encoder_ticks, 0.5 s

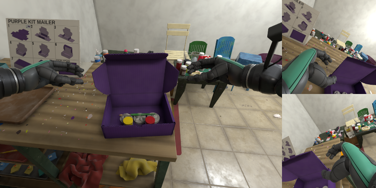R joints 93 84 -78 125 70 -23 96, 558 -176 992, 27 86 -44, 95 -31 -2, 43, tips 15 18 124, 23 76 125, 7 75 126, -10 41 65, -21 39 59. L joints 32 76 -14 126 70 -35 87, 551 180 988, 27 -86 -44, -95 -31 2, 42, tips 15 -18 125, 24 -76 126, 7 -75 125, -10 -39 65, -21 -39 59. Torso joints 157. Base. Head -2 26. Camera 197 -3 1207, 77 -2 -64, -3 -100 1
3101,3006,1157,3471,2841,1782,3137,43,15,18,124,23,76,125,7,75,126,-10,41,65,-21,39,59,2413,2908,1894,3485,2847,1655,3036,42,15,-18,125,24,-76,126,7,-75,125,-10,-39,65,-21,-39,59,157,0,0,2048,2030,2341

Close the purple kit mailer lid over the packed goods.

3047,2829,1268,3141,3508,1567,2359,43,15,18,124,24,75,125,7,75,126,-10,40,66,-21,39,60,2676,2678,1786,3152,3229,1369,2475,43,15,-18,125,24,-76,126,7,-75,125,-10,-39,66,-21,-39,59,156,0,0,2048,2030,2341
